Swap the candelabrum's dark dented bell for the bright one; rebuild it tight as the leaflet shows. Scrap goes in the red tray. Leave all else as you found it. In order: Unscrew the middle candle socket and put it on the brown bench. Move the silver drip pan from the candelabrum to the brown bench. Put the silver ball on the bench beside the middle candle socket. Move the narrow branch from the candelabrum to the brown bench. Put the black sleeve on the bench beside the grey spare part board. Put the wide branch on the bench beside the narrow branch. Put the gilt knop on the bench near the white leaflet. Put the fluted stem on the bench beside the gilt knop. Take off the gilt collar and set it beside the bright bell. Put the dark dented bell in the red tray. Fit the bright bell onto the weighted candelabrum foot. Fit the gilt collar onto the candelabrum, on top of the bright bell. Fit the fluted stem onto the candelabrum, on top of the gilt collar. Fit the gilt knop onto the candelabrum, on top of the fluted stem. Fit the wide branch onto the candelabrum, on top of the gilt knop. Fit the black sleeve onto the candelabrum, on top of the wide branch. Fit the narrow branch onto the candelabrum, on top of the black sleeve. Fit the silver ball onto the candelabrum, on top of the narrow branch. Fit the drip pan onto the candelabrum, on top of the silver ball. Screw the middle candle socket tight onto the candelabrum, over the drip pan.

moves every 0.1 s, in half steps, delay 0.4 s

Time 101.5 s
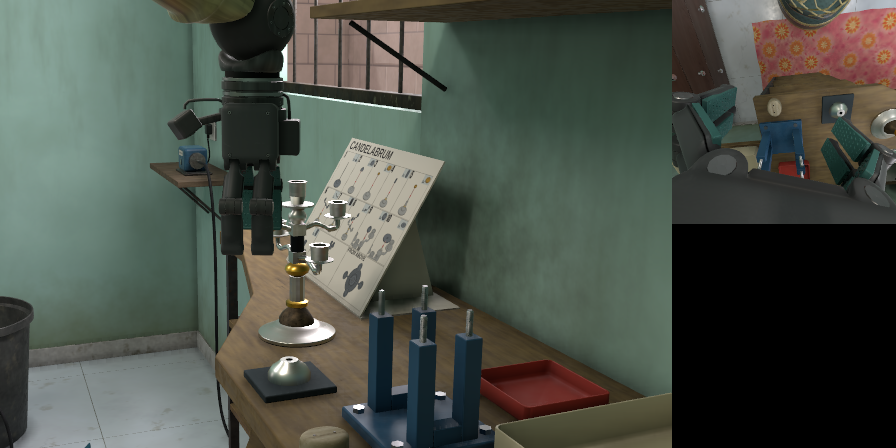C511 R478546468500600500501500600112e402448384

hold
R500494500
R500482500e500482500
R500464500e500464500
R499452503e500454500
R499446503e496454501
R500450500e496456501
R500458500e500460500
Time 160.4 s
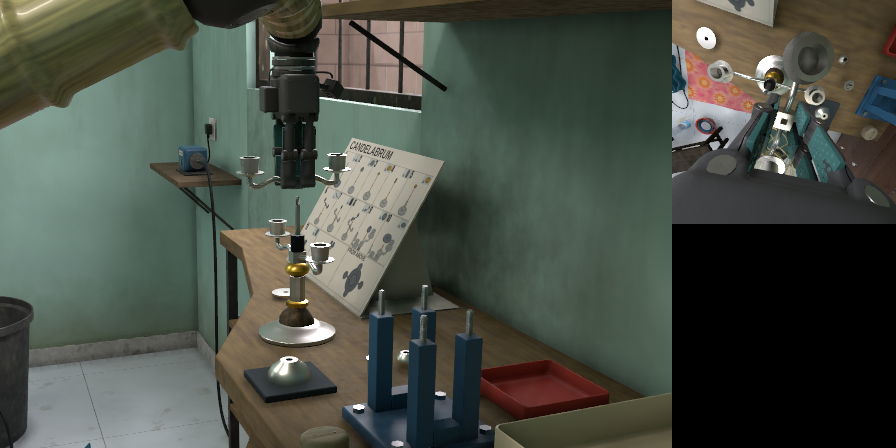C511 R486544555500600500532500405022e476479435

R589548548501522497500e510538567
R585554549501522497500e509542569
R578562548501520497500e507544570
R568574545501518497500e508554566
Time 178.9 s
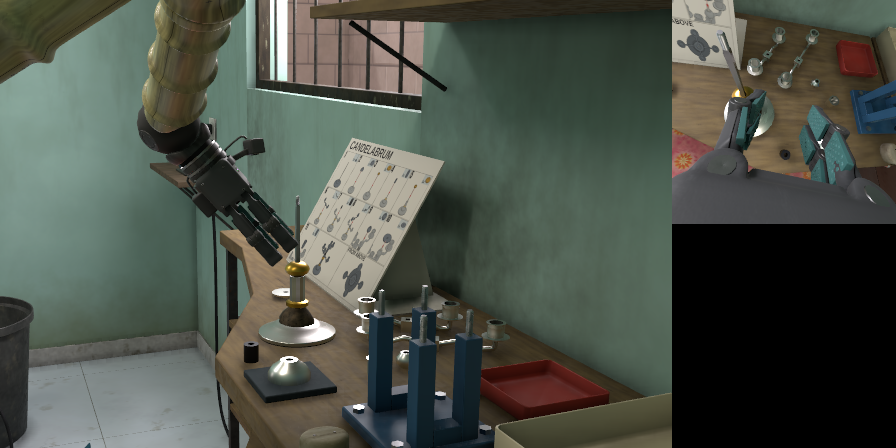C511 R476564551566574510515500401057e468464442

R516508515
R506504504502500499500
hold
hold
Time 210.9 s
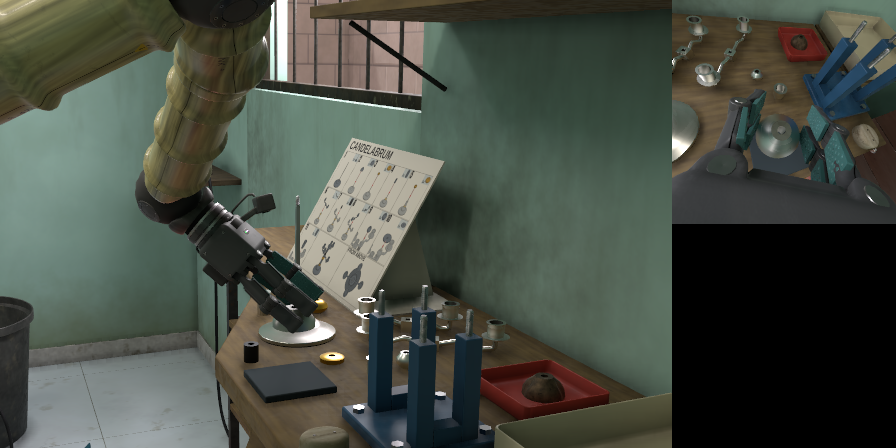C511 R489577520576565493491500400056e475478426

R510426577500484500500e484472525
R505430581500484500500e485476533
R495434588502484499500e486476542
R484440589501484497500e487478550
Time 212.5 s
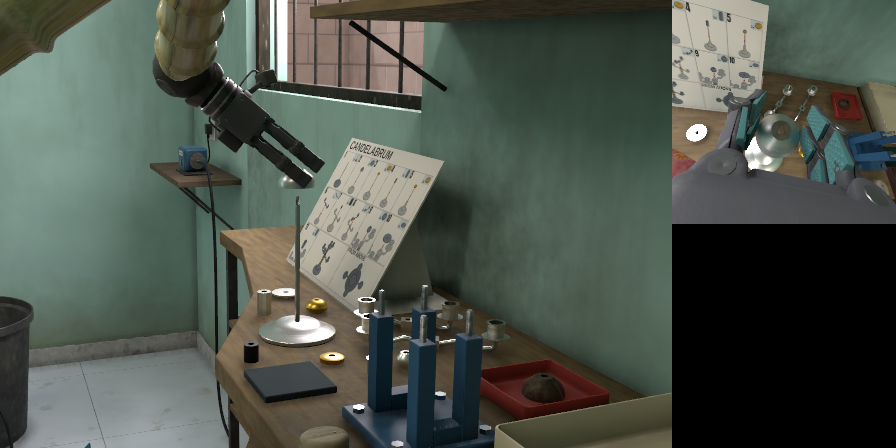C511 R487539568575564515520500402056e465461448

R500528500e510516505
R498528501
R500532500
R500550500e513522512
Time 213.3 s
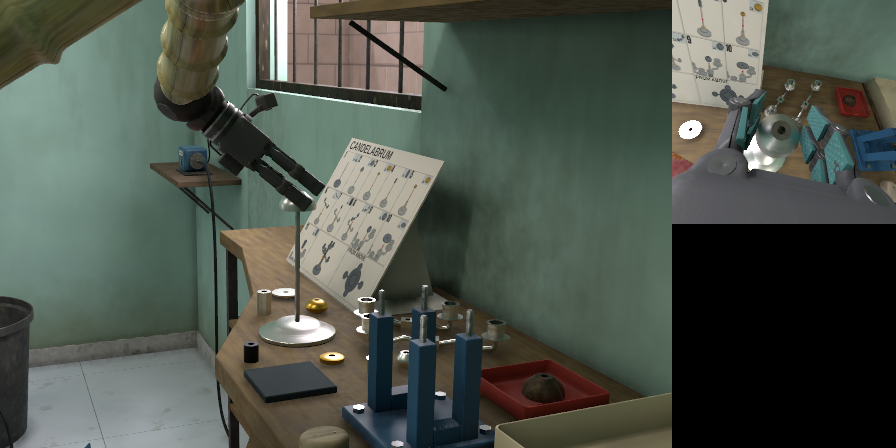C511 R487549568575564515520500402056e467464451

R498598501e522552530
R498598501e522556530
R500594500e521558526
R499576498e515546522
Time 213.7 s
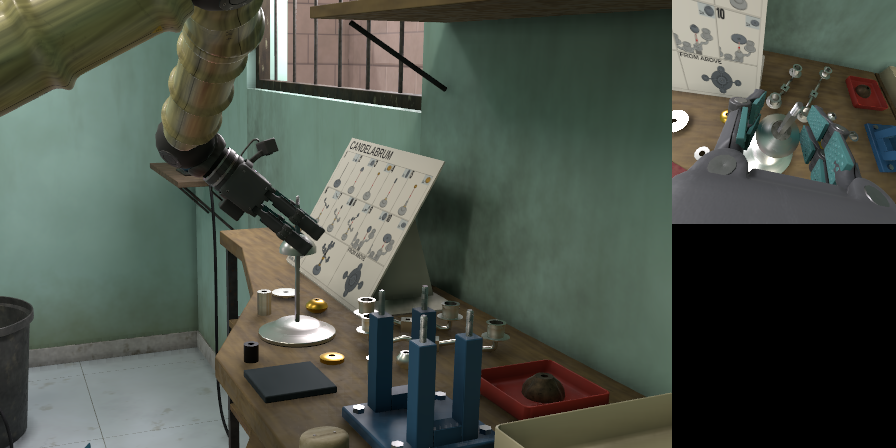C511 R488568568575564515520500402056e471473456

R497556499e510532515
R500530500
hold
hold
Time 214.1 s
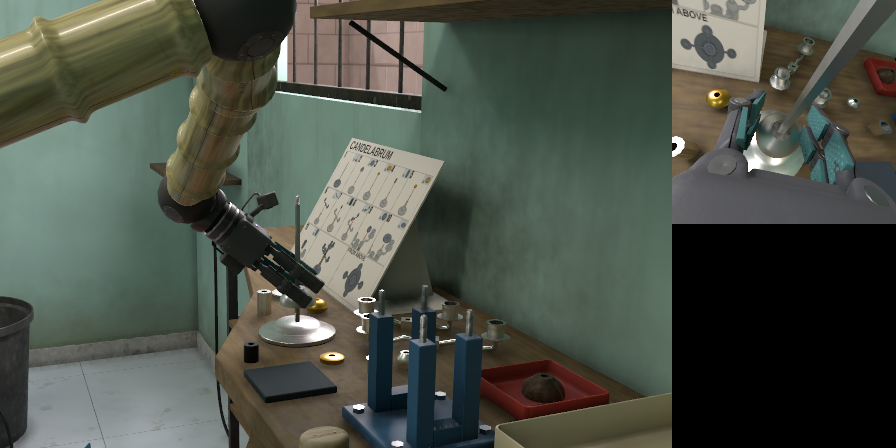C511 R488588568575564515520500402056e475485463

R500500500500500500519
hold
hold
hold
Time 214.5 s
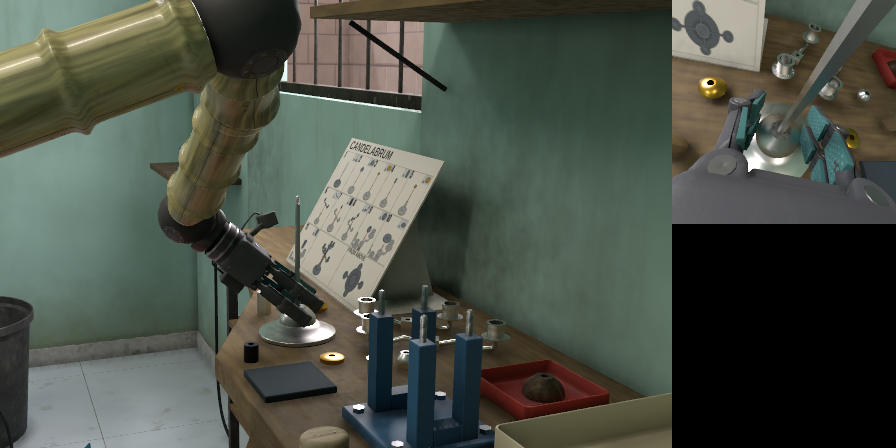C511 R488594568575564515520500402056e476489465

R496498500
R487488499
R473474495
R452458490e489470493
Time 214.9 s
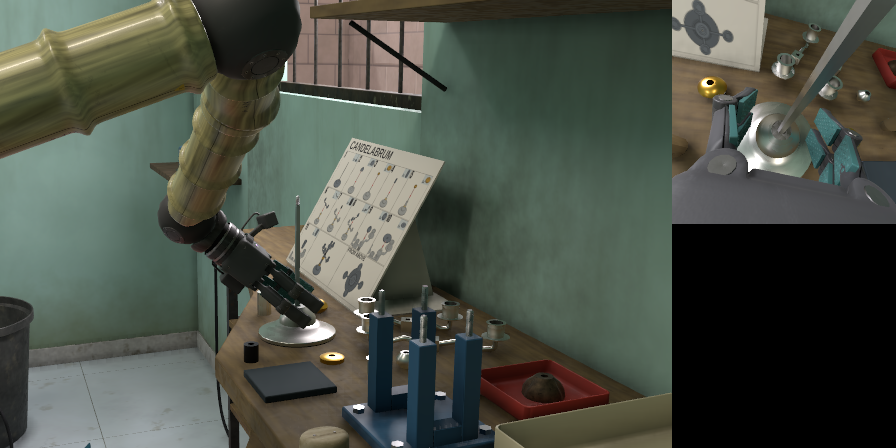C511 R488594568575564515520500402075e476489465

R439448485498498501500e487462488
R450450463498490501500e492460456
R472462436500482500487e499462417
R498476409501474502500e505472372
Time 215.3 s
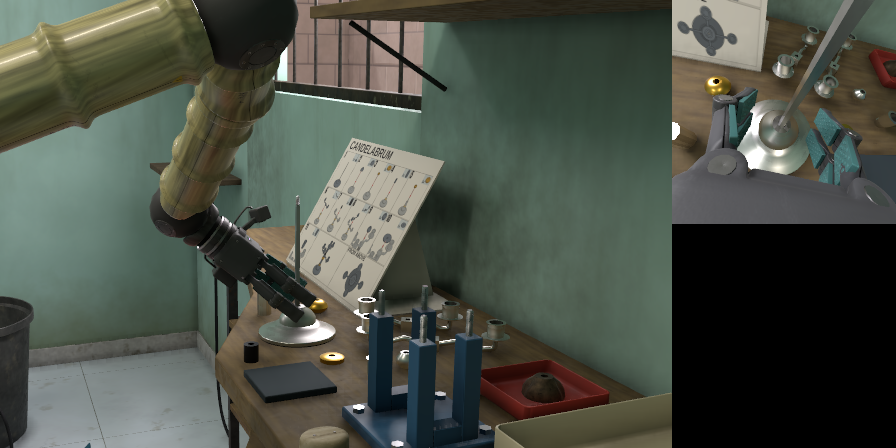C511 R482589567575564515520500402075e475485465

R519488397501466502478e507486337
R532502398500462500500e504504323
R539514404498460501500e497520322
R551530421498464501500e495536339
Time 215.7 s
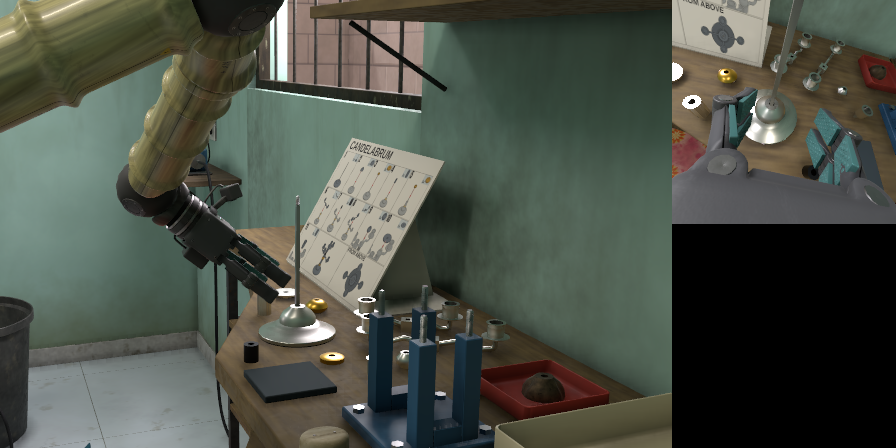C511 R475581557574564522529500404072e474479456

R562540443500468500500
R555542475500478500500
R538532499500486500500
R518518508
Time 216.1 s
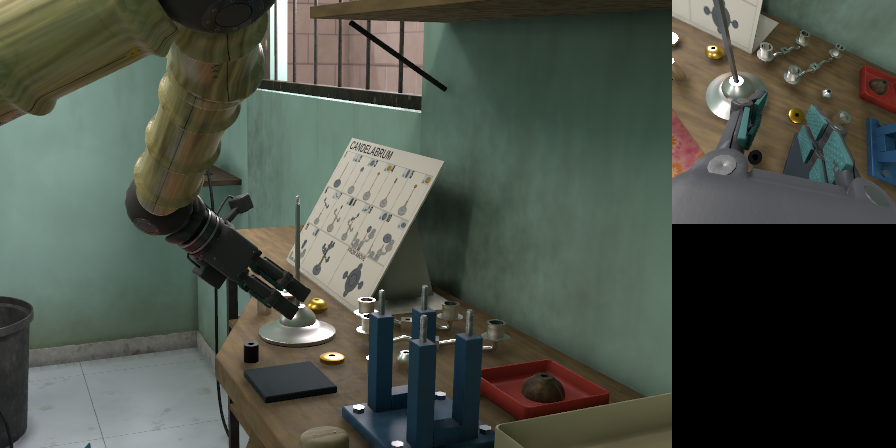C511 R483582536564564542555500416053e476479420

R505506502
R500500500
hold
hold
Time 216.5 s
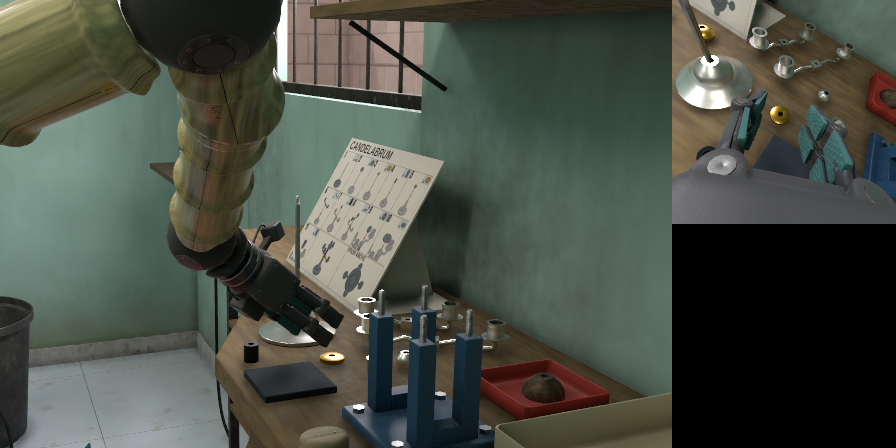C511 R493590532557564551566500425053e476487403

hold
hold
R499498503
hold
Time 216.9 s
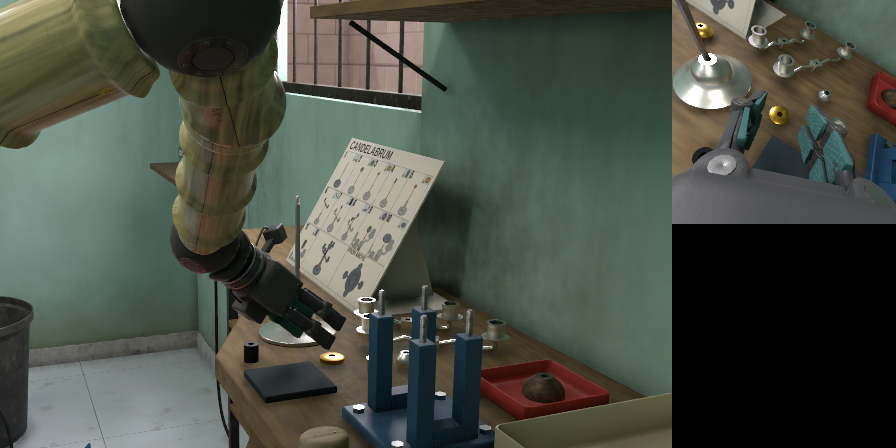C511 R493590532558564551566500425053e476487403

hold
hold
R508510505
R518520513
R527530522
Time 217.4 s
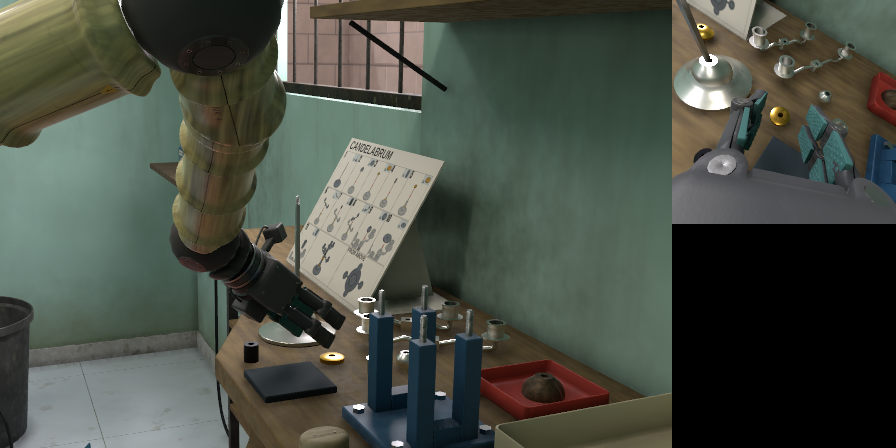C511 R493590532558564551566500425053e476487404

R530534529
R527532526e516528526
R522524518
R509512507
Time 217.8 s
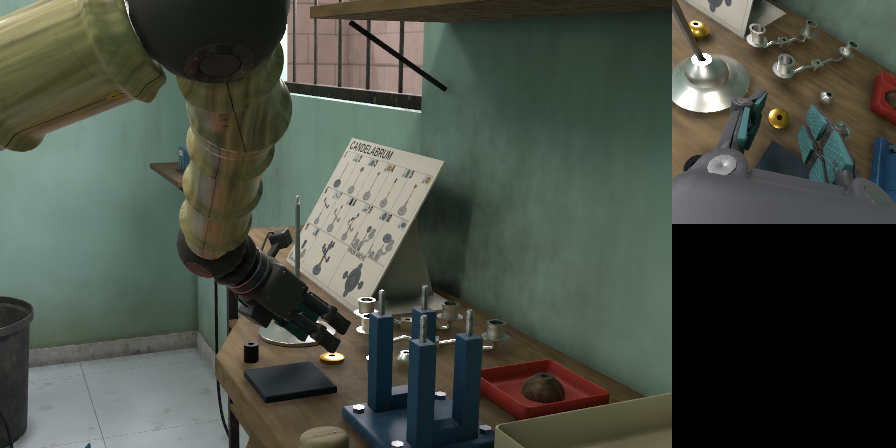C511 R496593534558564551566500425053e477488405

hold
R498498501
R500500500500500500477
hold
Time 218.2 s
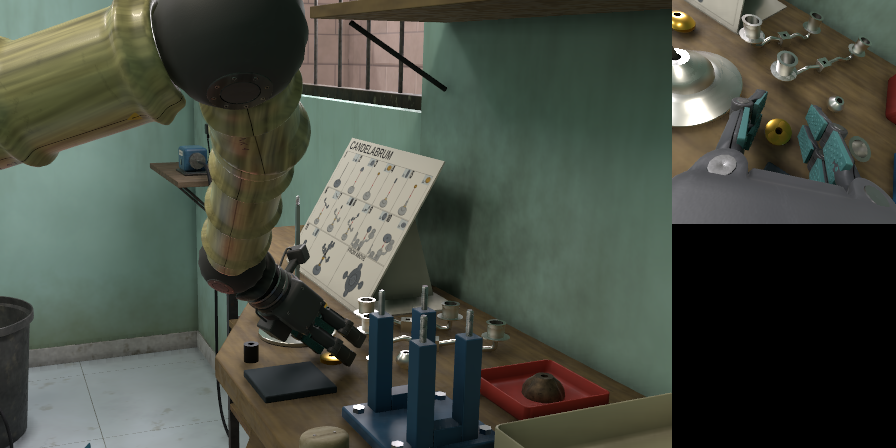C511 R501599539557564551566500425053e480493411

hold
hold
R499496503
R501484502500500500494
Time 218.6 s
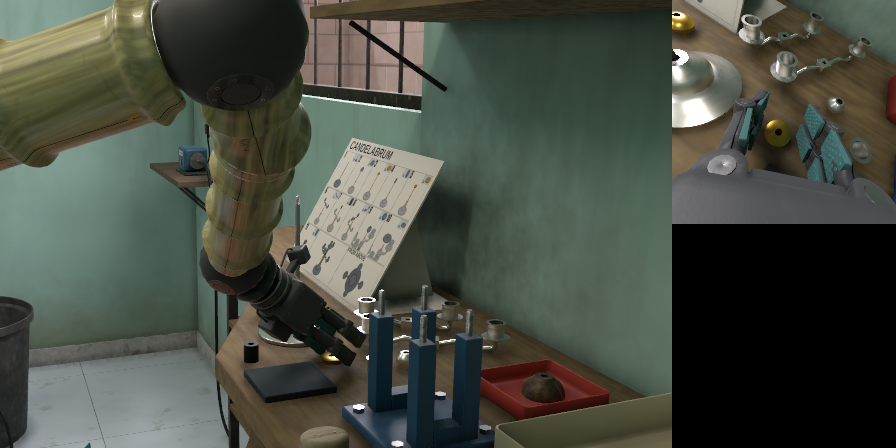C511 R501599539557564551566500425034e480493411

R500466500
R498436501500510500500
R498408505500520500500e475432514
R495392510498528501500e470422528
R493390515498534501500e468418544
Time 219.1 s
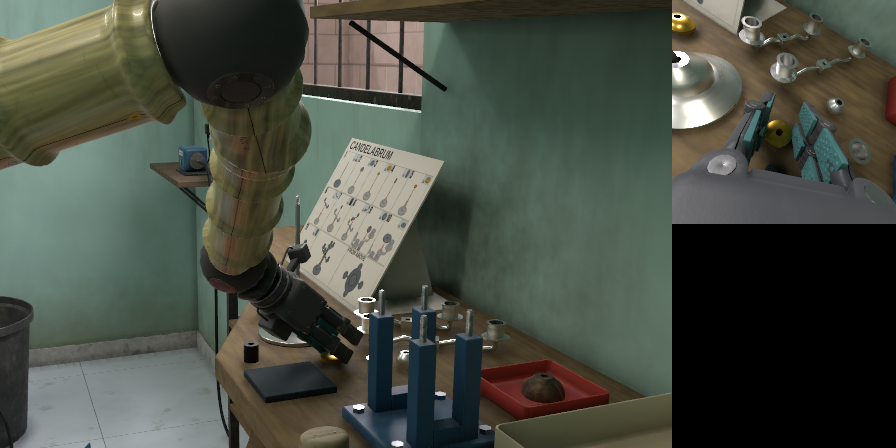C511 R501598539558564551566500425035e480492411

R490390523500538500500e465416560
R486392531500540500500e465422571
R483396539497538499500e463428578
R479400546497534499500e462434581
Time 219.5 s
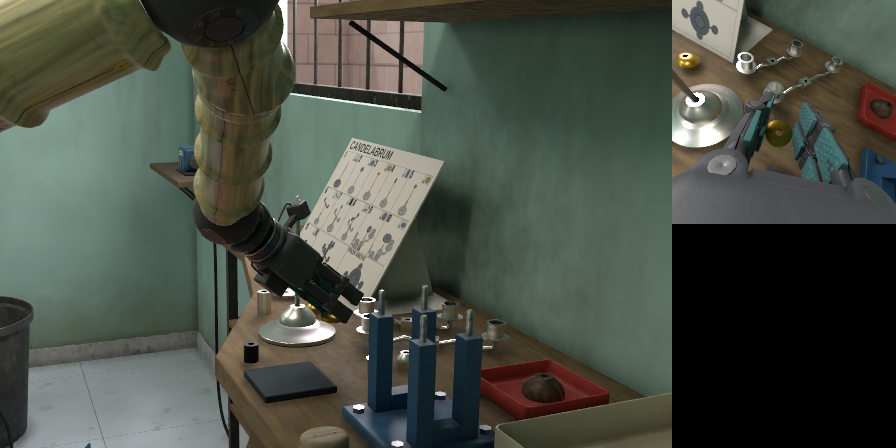C511 R501581540563564544557500418035e475480413

R474406557500524500500e464442574
R470412567500516500500e466452568
R464430575e471464571
R462448581e476476571
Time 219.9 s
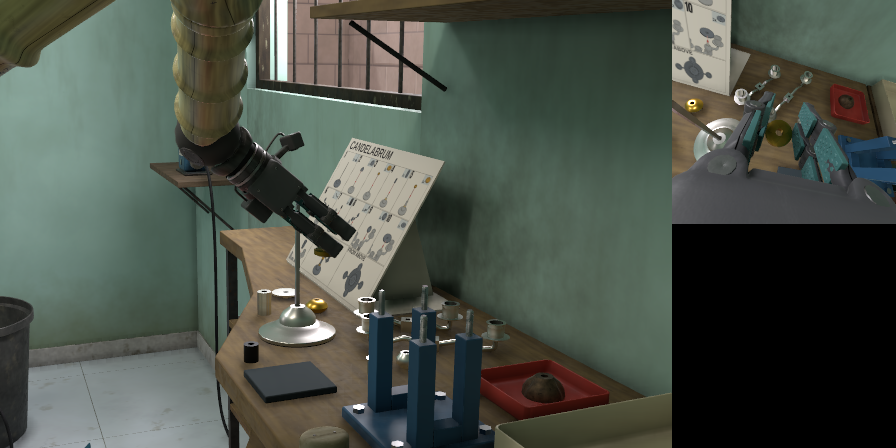C511 R498558545572565525532500405035e467463426

R472482562
R482510537
R495514515
R499506503
